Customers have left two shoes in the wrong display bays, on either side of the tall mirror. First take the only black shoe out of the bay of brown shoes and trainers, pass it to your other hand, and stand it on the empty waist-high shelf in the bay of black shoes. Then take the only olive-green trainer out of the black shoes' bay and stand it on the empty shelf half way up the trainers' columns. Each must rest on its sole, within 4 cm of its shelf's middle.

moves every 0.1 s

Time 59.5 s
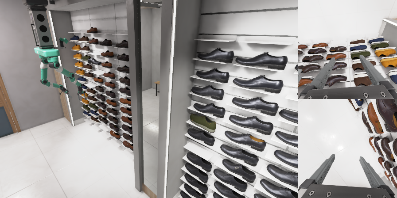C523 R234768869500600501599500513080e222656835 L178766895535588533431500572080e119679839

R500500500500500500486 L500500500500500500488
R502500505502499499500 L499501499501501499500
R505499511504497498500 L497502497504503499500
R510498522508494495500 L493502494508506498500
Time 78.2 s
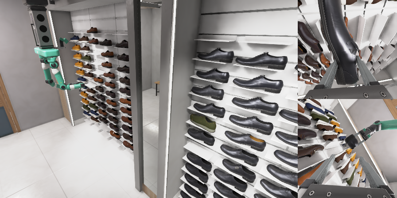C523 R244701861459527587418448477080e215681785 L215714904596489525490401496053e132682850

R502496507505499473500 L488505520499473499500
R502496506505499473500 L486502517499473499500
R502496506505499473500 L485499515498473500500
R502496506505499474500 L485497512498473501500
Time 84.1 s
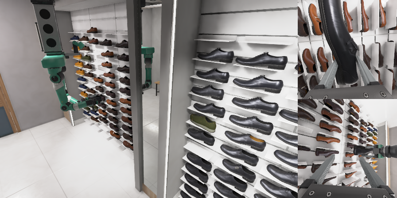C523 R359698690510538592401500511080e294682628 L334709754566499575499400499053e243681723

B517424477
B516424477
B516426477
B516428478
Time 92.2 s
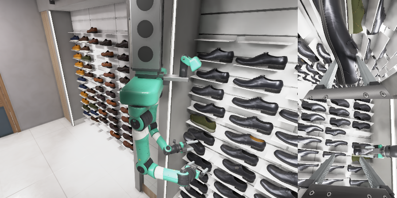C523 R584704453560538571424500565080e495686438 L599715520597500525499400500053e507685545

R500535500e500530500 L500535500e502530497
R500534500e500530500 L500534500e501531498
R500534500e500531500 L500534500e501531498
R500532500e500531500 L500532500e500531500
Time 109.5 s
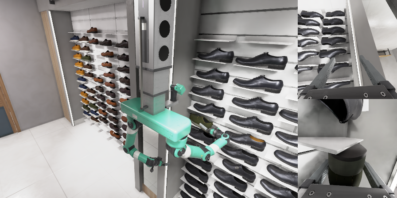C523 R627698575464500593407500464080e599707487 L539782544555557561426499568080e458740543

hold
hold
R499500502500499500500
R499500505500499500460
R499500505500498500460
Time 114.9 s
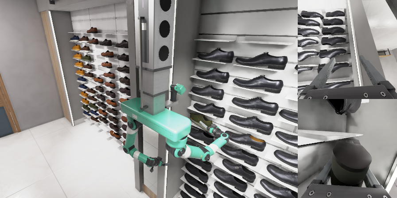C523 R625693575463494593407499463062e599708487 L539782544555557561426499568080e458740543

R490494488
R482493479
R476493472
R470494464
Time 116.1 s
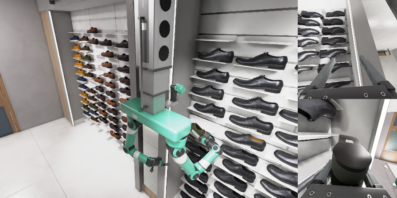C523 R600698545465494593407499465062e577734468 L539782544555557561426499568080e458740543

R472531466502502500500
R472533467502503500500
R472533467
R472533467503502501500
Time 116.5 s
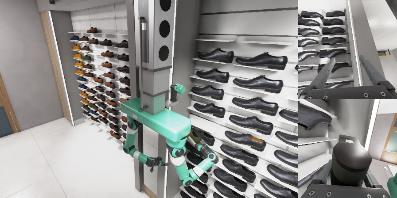C523 R592708535467494594406500467062e563740461 L539782544555557561426499568080e458740543

R473531468503502501500
R477527473
R481521479502502501500
R488513487
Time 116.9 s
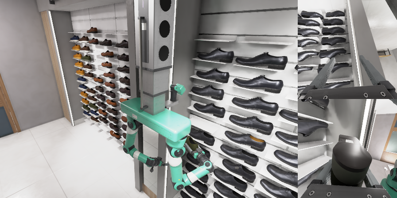C523 R584717526469494595405500469062e550743456 L539782544555557561426499568080e458740543

hold
hold
R500499499
R500498499503500501500
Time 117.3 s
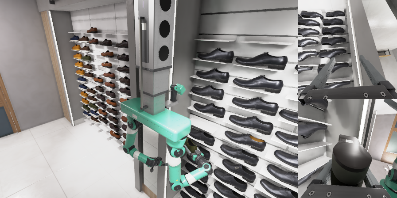C523 R583719525470494595405499470062e547743456 L539782544555557561426499568080e458740543

hold
R500498500504500501500
hold
hold
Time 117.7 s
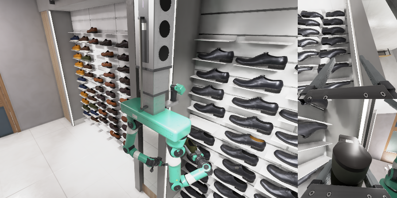C523 R583719525470493595405499470062e547743455 L539782544555557561426499568080e458740543

hold
B499500500
B491500500
B476500500
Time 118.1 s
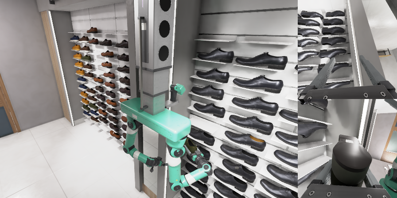C523 R582719524470492595405500470062e546743455 L539782544555557561426499568080e458740542

B459500500
B448500499
B447500499
B454500500
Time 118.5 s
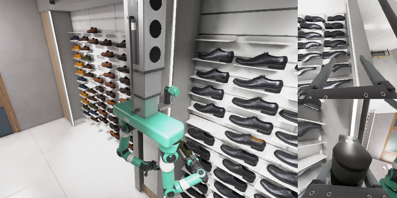C523 R568719512470493595405499470062e533743443 L525782531555557560426499568080e444740530

B468500500
B484501500
B490507500
B483517500
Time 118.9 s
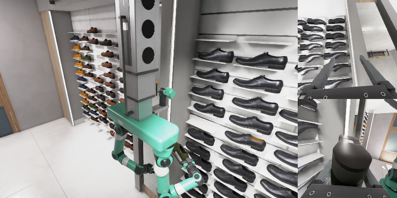C523 R562719506470493595405500470062e525743437 L518782525555557561426500568080e437740524

B471528501
B465532501
B468529501
B479519500
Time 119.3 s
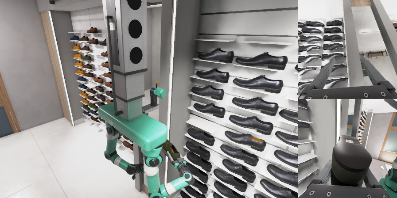C523 R544719506470492595405499470062e509743437 L501782526555557561426499567080e421740524

R503497500 B492509500
B500508501
B502516502
B501529504
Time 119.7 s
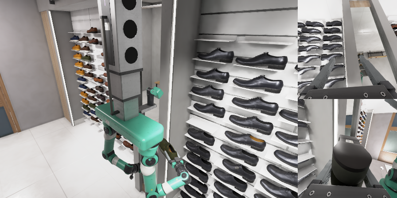C523 R541719508469493595405500469062e505743440 L498782527555557561426500567080e416740526

B501540506
R499498502503500501500 B501549507
B501557508
B501564509
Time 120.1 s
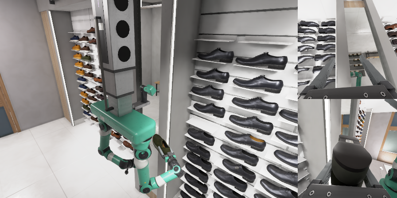C523 R528719523468492594405500468062e493743454 L484782542554557562425499566080e403740539

B501569510
B501572511
R500497500 B501574511
B501575511
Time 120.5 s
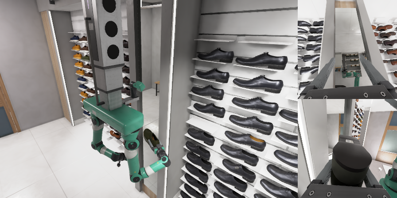C523 R507719546465492593406499465062e475743475 L463782563552557563423499564080e382740558

B502574510
B502572510
B501567510
B501561509
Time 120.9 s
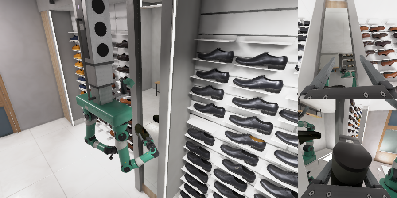C523 R486719569462492592407499462062e456743497 L441782585550557565421499562080e361740577

B501554508
B501546507
B501536505
B500526504
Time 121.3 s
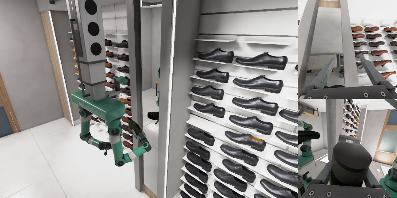C523 R471719584461492592408499460062e443743511 L426782599549557566420499560080e346740589

B500515502
B500507501
R501498499 B501507501
B503516502
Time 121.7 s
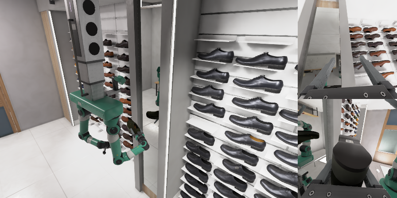C523 R468719587460492591408500460062e439743515 L423782601549557566420500560080e343740592

B504527504
B506538506
B507547507
B508555508
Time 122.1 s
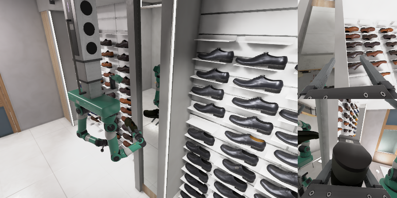C523 R459719598459492591409500459062e431743526 L414782612548557567419499558080e334740602

B508561509
B509567510
B510571510
B511574511
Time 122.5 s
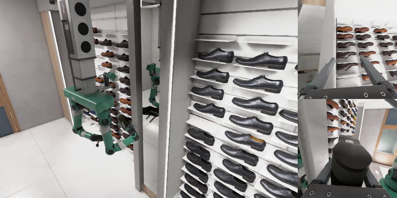C523 R441719619457492590410499456062e415743546 L395782632546557568417499556080e315740620

B511575511
B510574511
B510572511
B509569511
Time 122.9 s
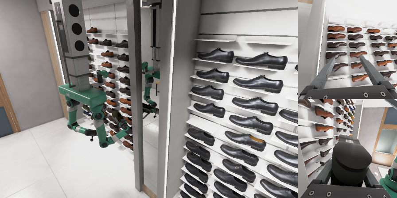C523 R419719644454492588411499454062e396743569 L373782655544557569416499554080e294740640

B509565510
B508559508
B508551507
B506543506
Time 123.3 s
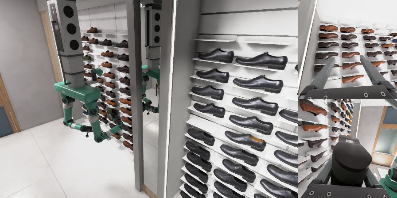C523 R401719663452492587413499451062e379743588 L354782673542557570414499552080e275740656

B505534506
B503524504
B502514502
B501506501
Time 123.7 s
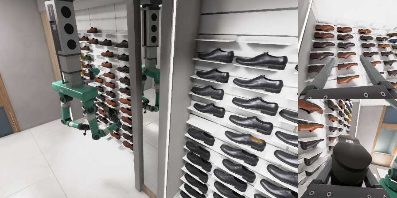C523 R392719671451492587413499450062e372743596 L346782681541557571414499551080e267740662

B503506501
B506511502
B509520503
B512527505
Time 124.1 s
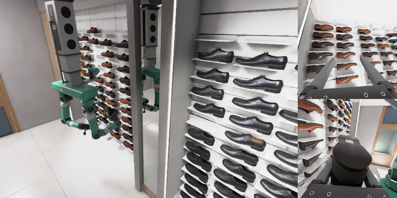C523 R390719675450492586413500450062e370743600 L344782684541557571414499550080e265740666

B515535506
B517541507
B520547508
B522552509
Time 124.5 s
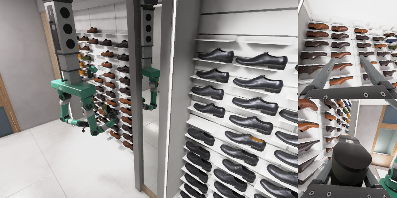C523 R381719690449492585414499448062e361743615 L334782699540557572413499549080e255740679

B525557510
B526561511
B528565511
B529568512
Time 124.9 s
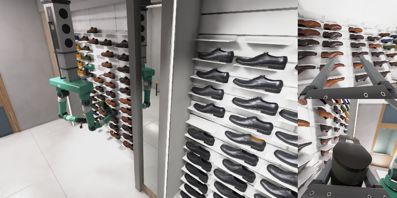C523 R365719714446492584416499446062e348743638 L318782721537557573411499546080e240740699

B530570512
B531572513
B531573513
B531573513
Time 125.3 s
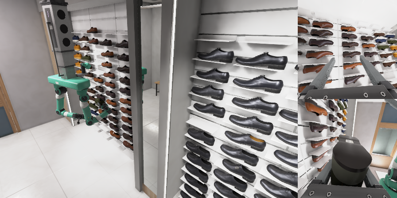C523 R346719741443492582418499443062e332743665 L299782747535557574410499543080e222740722

B531572512
B531570512
B530568512
B528566512
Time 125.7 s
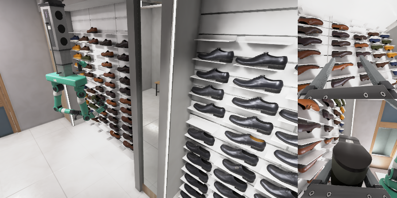C523 R326719768441492580420500440062e314743691 L278782772532557575408499540080e202740745

B526562511
B524558510
B523553509
B521547508
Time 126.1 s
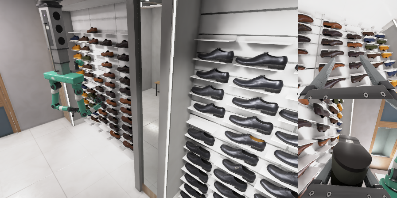C523 R308719790438492578422499438062e299743712 L261782793530557576407499537080e185740763

B518541507
B515535506
B512529505
B509521504
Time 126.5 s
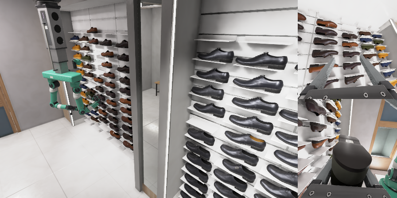C523 R297719803437492577423499437062e289743726 L249782805529557577407499536080e175740774

B506514503
B503507501
B503504501
B505507501
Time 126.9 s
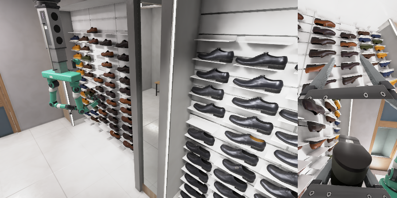C523 R294719807437492577423499436062e286743729 L246782808529557577406499535080e172740777

B509514502
B513521503
B518528505
B522534507
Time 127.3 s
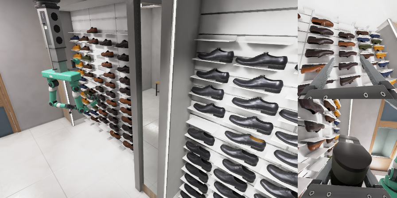C523 R289719814436492576423499436062e282743737 L242782815528557577406499534080e167740784

B526540507
B529545508
B532550509
B534554510
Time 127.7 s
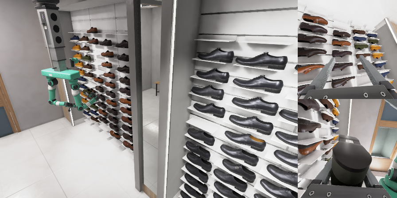C523 R277719833434492575425499434062e271743755 L229782833526557578405499532080e156740800

B537557510
B539560511
B541563511
B542566512
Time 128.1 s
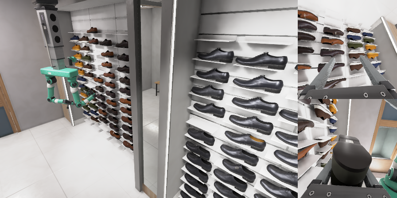C523 R260719858432492573427500432062e256743780 L212782857524557578404499529080e139740821

B542567512
B542567512
B542566512
B542565512
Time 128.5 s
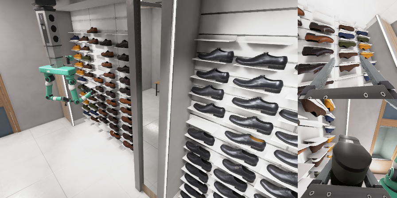C523 R239719885430492571429499429062e239743807 L191782882521557579404499526080e120740844

B541564512
B540562511
B538559510
B535555510
